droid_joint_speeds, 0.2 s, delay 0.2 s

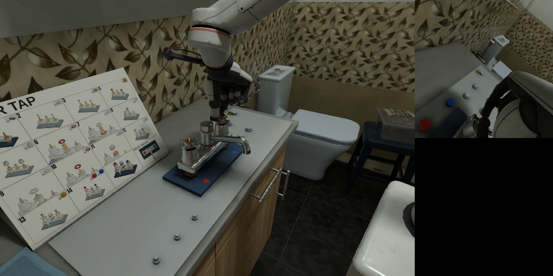R joints -15 16 106 -63 71 88, 622 19 131, 1 0 -100, 37 -93 0, 4, tips 25 49 154, 26 83 157, 9 64 89, -15 61 80, -31 59 72. Torso joints 520. Base. Camera 192 515 453, 60 -61 -52, -72 -69 -2

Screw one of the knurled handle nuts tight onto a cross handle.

[0.03, -0.07, 0.11, 0.00, -0.21, -0.09, 0.91, -0.005, -0.014, 0.001, -0.004, 0.016, 0.000, 0.000, 0.000, 0.000, 0.000, 0.000, 0.000, 0.000, 0.000, 0.000, 0.000, 0.000, 0.000, 0.00]
